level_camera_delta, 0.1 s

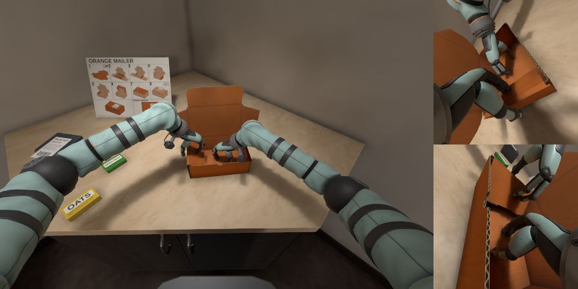R 24 528 450, 0 100 0, -88 0 48, 35, tips 13 16 104, 18 62 105, 3 65 105. L -93 474 445, -16 99 1, -92 -14 -37, 44, tips 13 -3 104, 18 -57 106, 3 -63 105. Base. Head 0 41. Camera 542, 0 70 72, 100 0 0

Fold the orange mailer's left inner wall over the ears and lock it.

R501509500500500500504t499498500i500503501m500501500 L498504502505512513498t500500500i500501499m500505500 B500500500
